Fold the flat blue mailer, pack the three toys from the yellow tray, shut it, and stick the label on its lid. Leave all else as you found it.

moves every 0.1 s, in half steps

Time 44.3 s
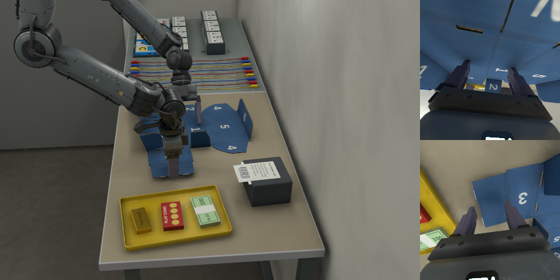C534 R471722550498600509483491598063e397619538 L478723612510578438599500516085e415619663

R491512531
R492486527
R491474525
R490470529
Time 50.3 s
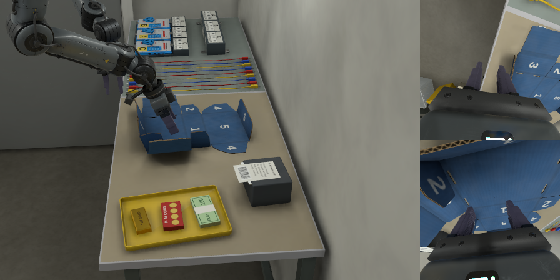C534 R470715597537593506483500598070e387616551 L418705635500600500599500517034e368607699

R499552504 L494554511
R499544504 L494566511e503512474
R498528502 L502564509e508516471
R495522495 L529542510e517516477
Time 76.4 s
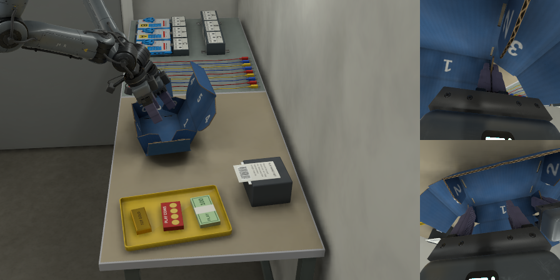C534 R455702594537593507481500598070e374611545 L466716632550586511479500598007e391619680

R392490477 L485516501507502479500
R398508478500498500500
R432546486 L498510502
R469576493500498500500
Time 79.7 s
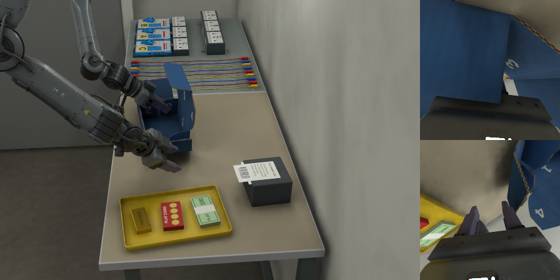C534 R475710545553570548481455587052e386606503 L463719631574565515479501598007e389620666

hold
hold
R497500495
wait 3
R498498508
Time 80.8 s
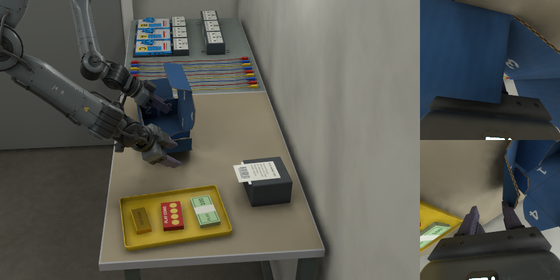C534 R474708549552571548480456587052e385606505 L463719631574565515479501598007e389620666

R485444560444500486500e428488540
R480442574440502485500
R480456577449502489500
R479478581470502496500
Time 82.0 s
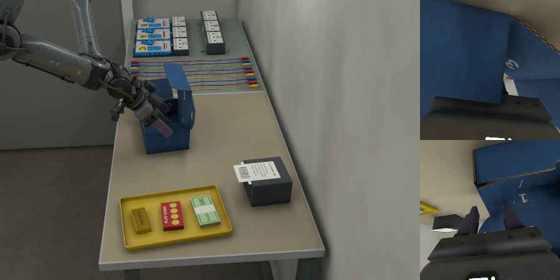C534 R467707580560579514478500598052e374611532 L463719631574565515479501598007e389620667

R513552499
R520546500
R517542485496502501460
R520534484494502499460
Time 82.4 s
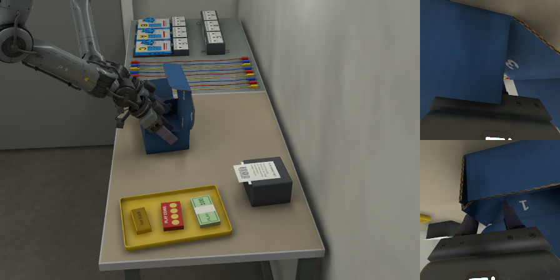C534 R470715582560579516477497597053e380614535 L463719631574565516479501598007e390620666

R523522488495502497460
R514510493497500495500
R506508493499500496460
R503506484499502496464
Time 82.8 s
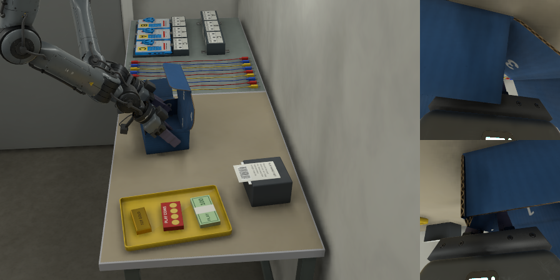C534 R473718581562577515477499597025e384615536 L463719631574566516479501598007e390620666

R502504490
hold
hold
hold
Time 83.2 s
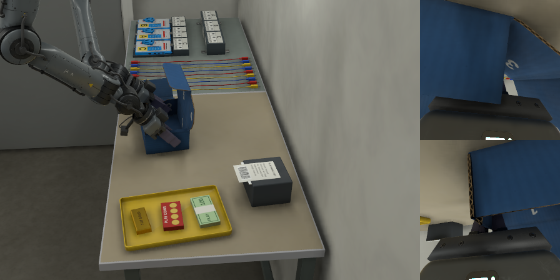C534 R473719580563577515478499597014e384615536 L463719631574566515479501598007e389620667

hold
hold
L498500500500500500500
hold
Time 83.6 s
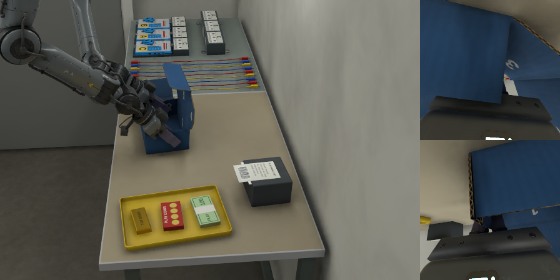C534 R473719580563576515478500598013e384615536 L463719631574566515479501598007e389620668

hold
hold
R500508500500500498507 L502500498500500498519
R500512500
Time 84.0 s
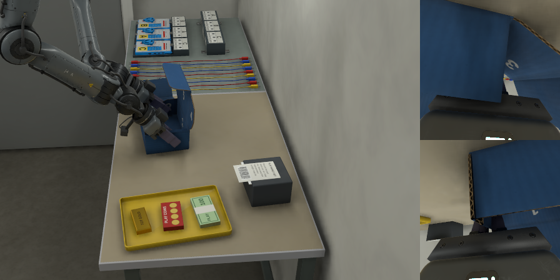C534 R473719580563576515478500597013e384615536 L463719631573567515479501598007e389620667

R500518500501500494500
R500520500502500492500 L497496497501502496500
R498520500499500494507 L468478495503502495500
R498522500500500492500 L440456495503500497526
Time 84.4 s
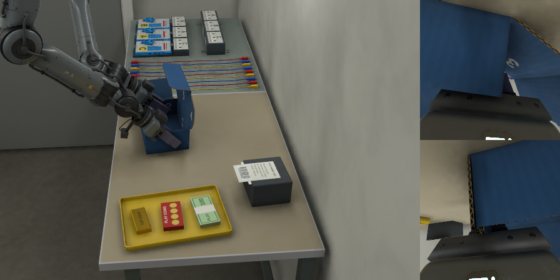C534 R474719580566574515478500598014e384615537 L460717630575565515480501598026e387620668

R498524500502500490500 L431432498
L445416509
R496524501502498490500 L471418539492500500500e468478591
R496524501502498488500 L498430569483500503500e488468626
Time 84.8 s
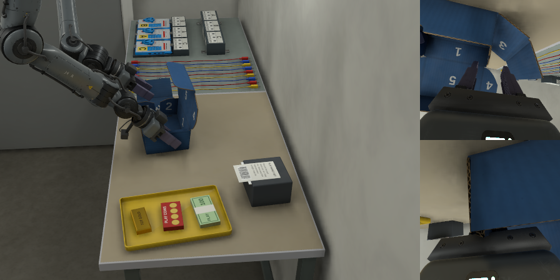C534 R474720580567573515478500598014e385616538 L449701632574566513479503598052e377616682

L511442592477502503500e499454641
L510454596474502505500e505440642
L500472604474502505500e509428633
L489494602472502504500
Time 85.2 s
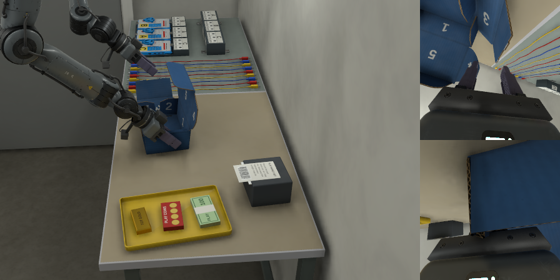C534 R474720580567573515478500598013e385616537 L451691650572569502480518596052e377603712

L482526586472502504500
L482558564472502504500
L490586529472502504500
L496594501474502507500
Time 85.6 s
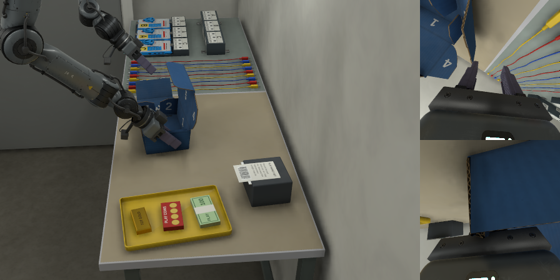C534 R474720580567573515478500598013e385616537 L448703666570570484481539590052e379596721

L498560491485502505500
L496520499
hold
L498498502
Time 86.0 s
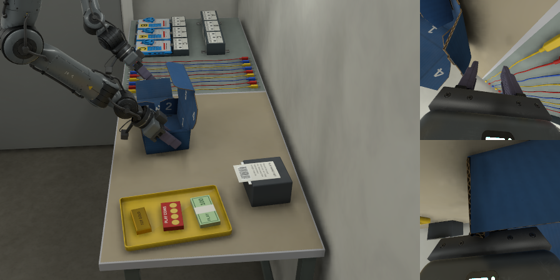C534 R474720580567573515478500598013e385616537 L448711665568570479481545587052e381600718

hold
hold
hold
L497498503
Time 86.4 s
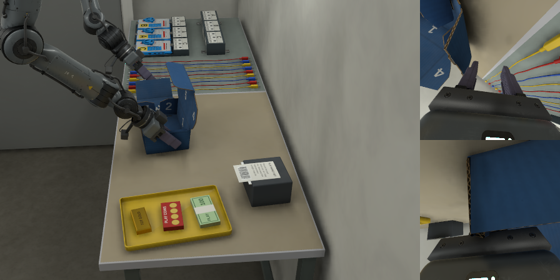C534 R474720580567573515478500598014e385616537 L448711665568570479481545587052e381600718

hold
L497500503
hold
hold
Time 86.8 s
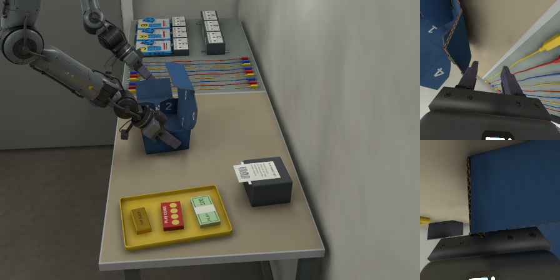C534 R474720580567573515478500598014e385616537 L448710665568570479481545587052e381599718

hold
R496528499502498490509
R496530499
hold
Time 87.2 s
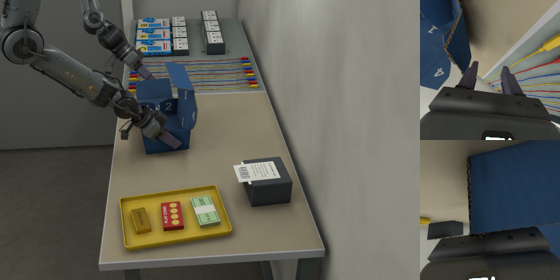C534 R474720580567573515478500598014e385616538 L448710665568570479481545587052e381599718

hold
hold
hold
hold
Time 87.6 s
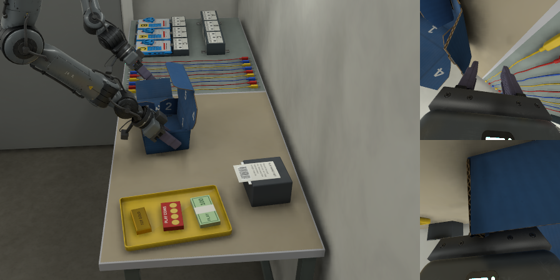C534 R474720580566573515478500598014e385616538 L448710665568570479481545587052e381600718

hold
hold
R496528499
hold
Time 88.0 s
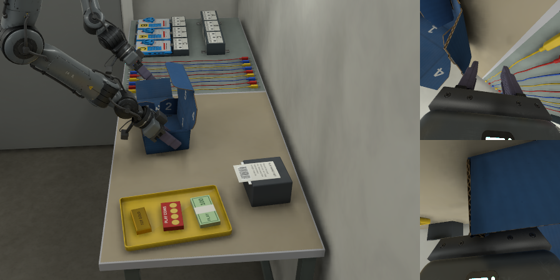C534 R474720580566573515478500598014e385616538 L448710665568570479481545587052e381600718

hold
hold
hold
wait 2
R496522499502500488490 L498498491494500499500
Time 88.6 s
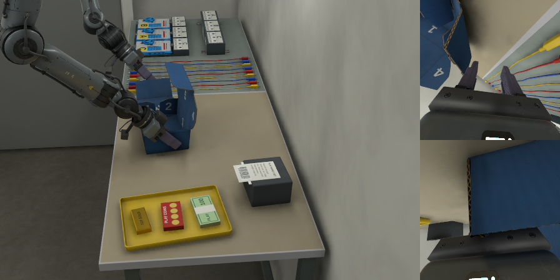C534 R474720580566574515478500598014e385616538 L448710665568570479481545587052e381599718

R496516499 L500494482490498498500
R496514499 L501492478
L503486474502500500500e507504497
L508466461531500507500
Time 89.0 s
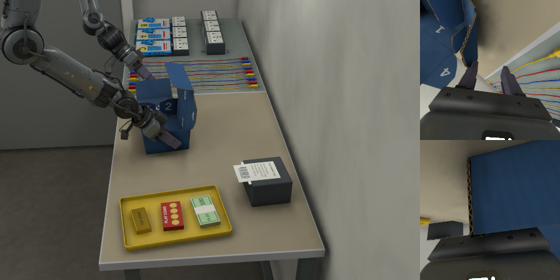C534 R474720580566573515478500598013e385616537 L449708660569569477480548585052e381600717

L514442446561500513500
L511442429564500516500
L512458423556500514500
R496514499 L513478417535500509500e518560385
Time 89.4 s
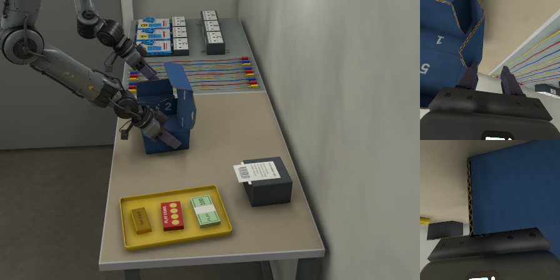C534 R474720580566573515478500598013e385616537 L452698648563578506478511597052e381610702

L513498417e522542406
R496514499502500488500 L511516437e517526430
L505530456
L503536476
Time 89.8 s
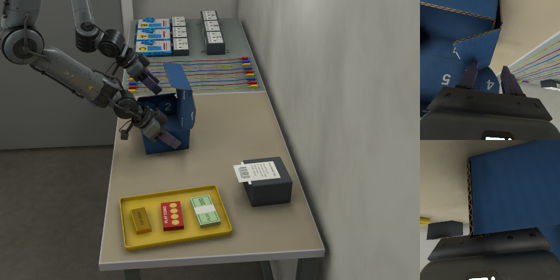C534 R474720580567573515478500598013e385616537 L455699631561578514478500597052e385617686

L501540486
L497538495
L498534502
R496514499 L501542506
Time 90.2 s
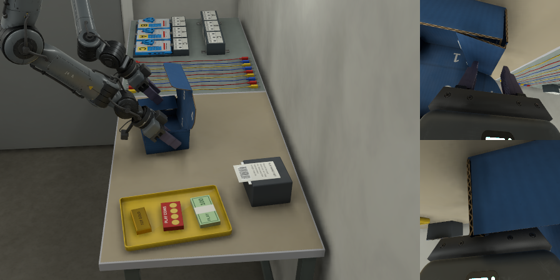C534 R474720580566573515478500598013e385616537 L456707630561578514478500597052e386618681

L511548506
L519544508
L513544523505500503460
L512540531507498504460
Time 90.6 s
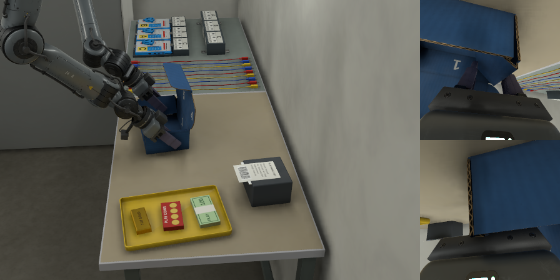C534 R474720580566573515478500597013e385616538 L459715629561578512478502598052e388619678

L516520522506498499460
L507508508503500497460
L500508510503500497460
L499508516505498497467
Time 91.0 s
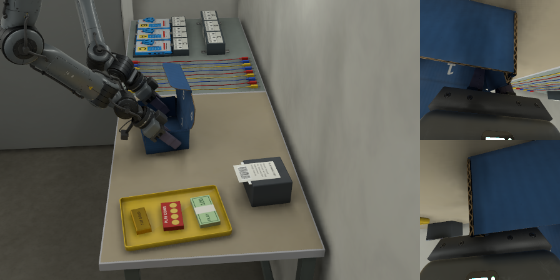C534 R474720580566573515478500597013e385616537 L461718630562577513478501598021e390619676

hold
L499504506
hold
hold
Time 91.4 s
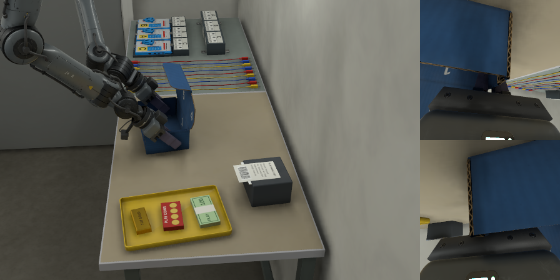C534 R474720580566573515478500598013e385616537 L461719631563576514477501597013e390619675

hold
hold
hold
L499508504502500498507
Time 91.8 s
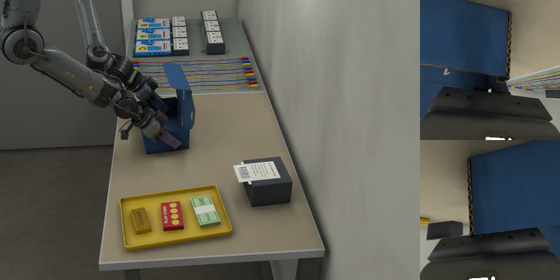C534 R474720580566573515478500598013e385616537 L461719631563576514477500597013e390620675

L499512504
L499516504501502494500
L497520503502502492507
L497522503503500495507
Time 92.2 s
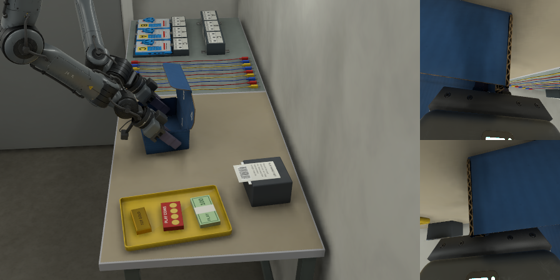C534 R474720580566573515478500598013e385616537 L462719631565574515477501597014e390620673

L495524503504502493500
L495524503502502490500
L495522503502502488507
L495524503505502487500
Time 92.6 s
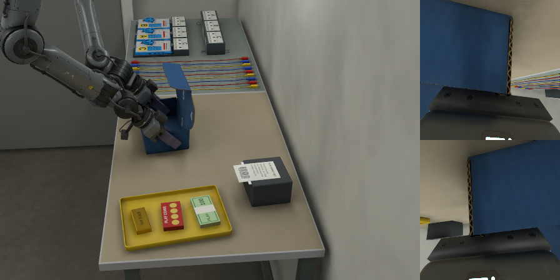C534 R474720580566573515478500598013e385616537 L462720631565574515477500597014e391620671

L495526503505502485500
hold
hold
R494500499500500500500 L494500499500500500500
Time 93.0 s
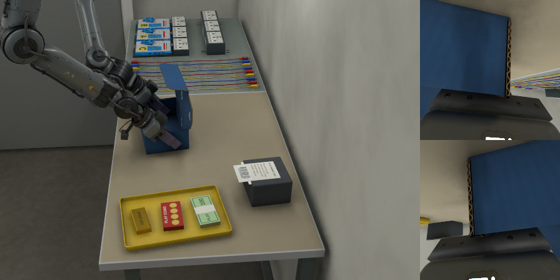C534 R474720580566573515478500598013e385615538 L462721632565575516477499597015e391620672

L497496497499498496507
R498502500
hold
hold
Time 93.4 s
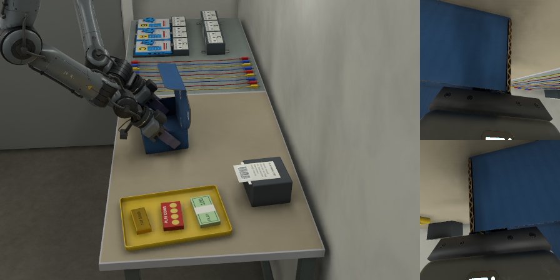C534 R473720580566574515478500597013e384616537 L461721632564575516477499597014e390620672

R504492499 L504490501501500496500
R509480498500502498500 L512480501501502496500
R521476498500506502500 L528476502500504498500
R537480500500508502500 L551478503500508498500
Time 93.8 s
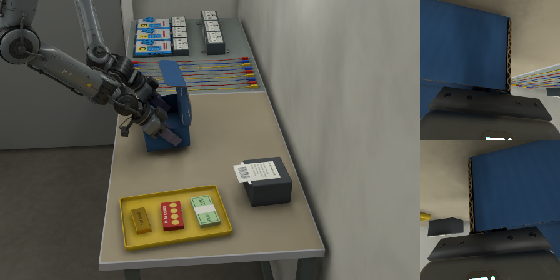C534 R475716580567573514479500598013e383615537 L464717631565575514478500598014e391620675

R555486499500512502500 L577486504500512498500
R564494499500514502500 L589494503502514498500
R564506499500514502500 L587506502502512498500e557498502
R556516497500512502500 L578516500500512498500
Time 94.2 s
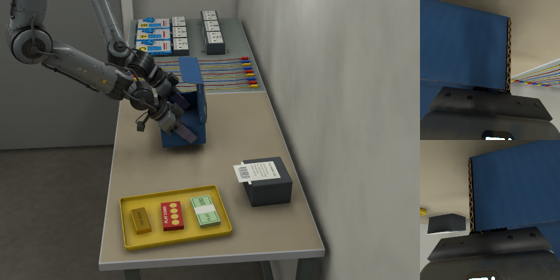C534 R488715580568573508489500599013e390618542 L482716632566575509488499599014e401620677

R541520498500510502500 L557520502500508498500
R523522499 L533522501500504498500
R508520500 L512520501500502498500
R500518500500502502519 L502516500500500500518
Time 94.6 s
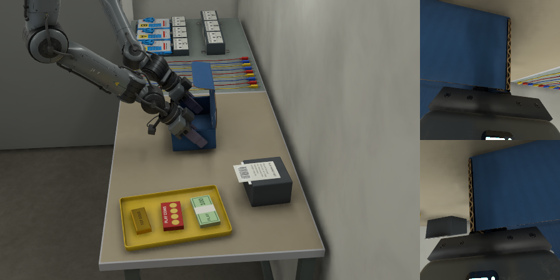C534 R494719580569573505493500600013e398619546 L490719632567574505492499600014e407619674

hold
L500506502500500498500
hold
R498504500
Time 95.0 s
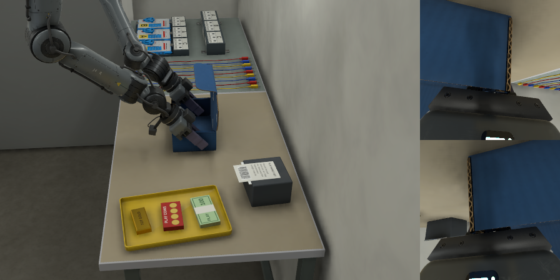C534 R495720580567574504493500600029e399619547 L491720632566575505493500600032e408619674

hold
hold
hold
R492500500 L491500502
R465474499 L467472499
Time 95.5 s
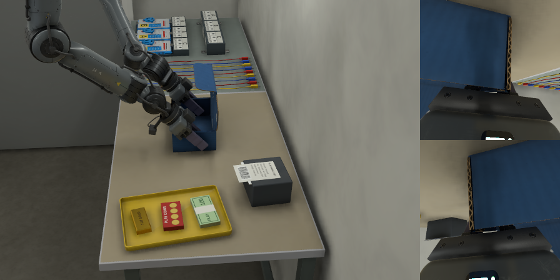C534 R495720579567574504494500600032e398619547 L491720632566575505493500600032e407619674

R437444497 L440442495
R426428494 L426428494
R437428489500502500536 L439426499500504498510e457486558
R468450458500508500500 L472440515502524500500e484476585
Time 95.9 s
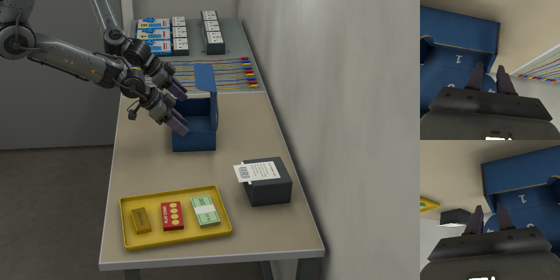C534 R479704577567574504495500600032e380614541 L477704631567575502497500600032e397618686

R496476423502516502500 L499460533503544503500e507462610
R511488408507534508500 L514466540503554505500
R514492403510552510500 L514466540503556505500
R516498405510558512500 L512466541503556505500
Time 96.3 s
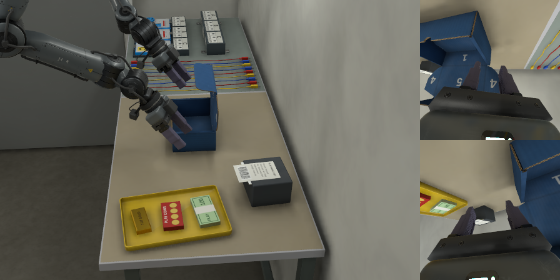C534 R482702557561578488525495597068e376612539 L479696640561577479536497593042e400608709

R522502406510560512500 L510466541503556505500
R528502408510560512500 L514464538503558505500
R527502410509560514500e553520530 L514464538503558507500
R525504409509560514500 L519464535503556507500
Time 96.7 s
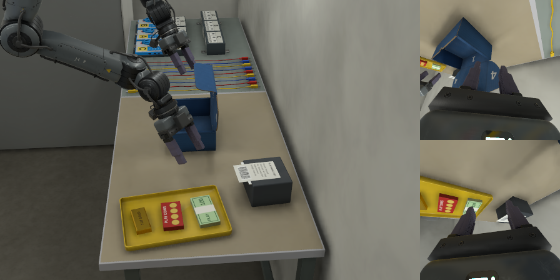C534 R486702539546584472561493579068e384615547 L481690647547579461568497574042e408595725

R525502409510558512500 L527464528503556505500
R525502411511558515500 L534466522505556505500
R525502411511558515500 L538468514505556507500
R526500414510560512500 L544470505503556507500
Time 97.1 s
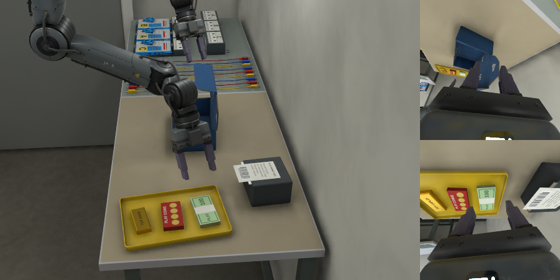C534 R492703519522591464590496543068e401619550 L488682652524582448592498540042e421587729

R521500421508556512500 L545470499503554507500e596480473
R514500452504534509500 L548472494503542505500
L548476494502526502500
L525488497502514502500
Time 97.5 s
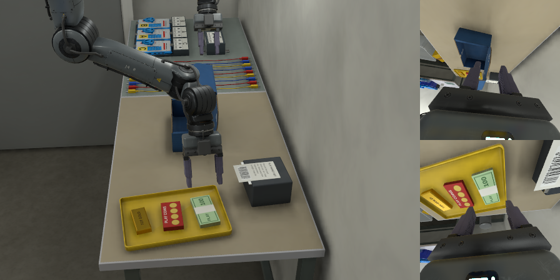C534 R495703508506593464598500517068e416620548 L499676651504583445600501508042e438584723

hold
hold
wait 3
L502502498
R502500500
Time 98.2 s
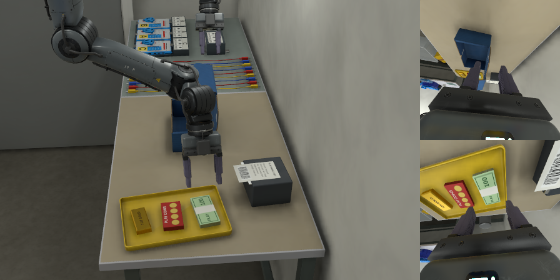C534 R495703508506593464598500518068e415620548 L500676651503584446600501507042e440584722

hold
hold
hold
R498532500500494500503
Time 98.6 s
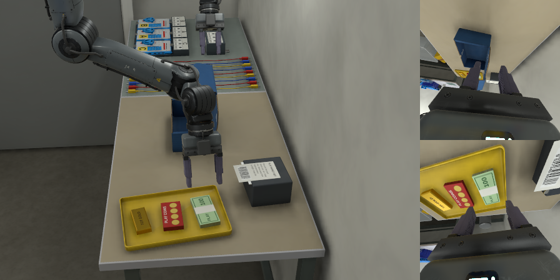C534 R495704508507593464598500518068e416620548 L500676651503584446600501507042e440584721

R498562500500488500500
R498572502502488500500
R498570502502490498500
R498556500500494498500
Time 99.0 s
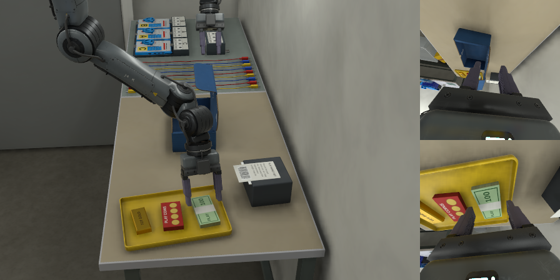C534 R495719508509593465596500526071e419620549 L500676650503584446600501507042e440584721

R500540502500498500497
R502520500
hold
hold
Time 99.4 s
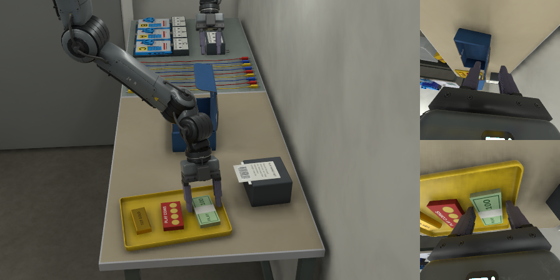C534 R495723508509593465596500527069e422620548 L500676651503584446600501507042e440584721

R498500500500500500497
hold
R500500500500500500497
hold
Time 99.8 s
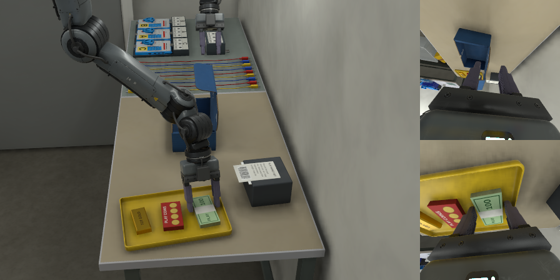C534 R495723508509593465596500527063e422620548 L500676651503584446600501507042e440584721

R500500500500500500497
hold
R500500500500500500497
hold
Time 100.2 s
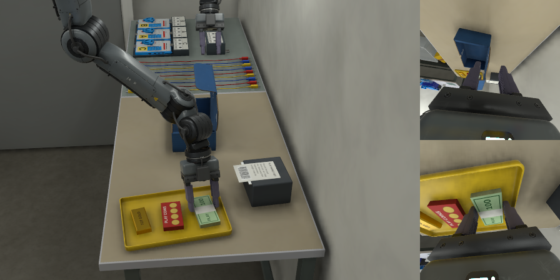C534 R495723508509593465596500527057e422620548 L500676651503584446600501507042e440584721

R500500500500500500497
hold
R500500500500500500497
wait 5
Re494500491
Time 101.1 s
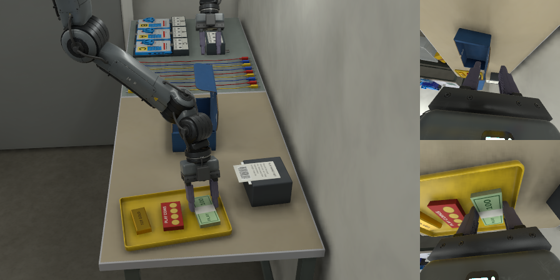C534 R495723508509593465596500527054e422620548 L500676651503584446600501507042e440584721

Re490502479
Re488502477
R500480502
R498438510e457502493
